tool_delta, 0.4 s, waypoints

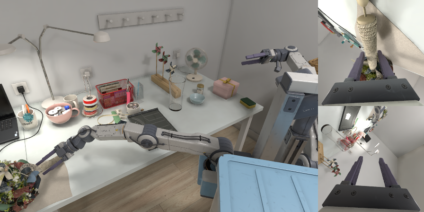R 474 383 1041, -98 13 -12, -3 -79 -62, 50. L -517 741 608, -78 44 -45, 63 64 -45, 40. Camera 786, 1 55 84, 100 -1 0

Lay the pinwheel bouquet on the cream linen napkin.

R500500500 L497497458500500500500
